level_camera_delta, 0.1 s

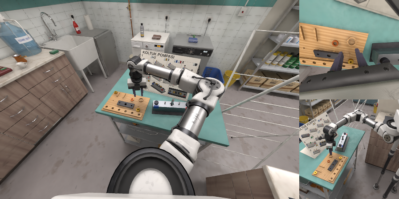R -77 489 478, 0 100 -1, 99 0 10, 37. Camera 1455, 0 75 66, 100 0 0

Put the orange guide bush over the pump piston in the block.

R462521511501499500500
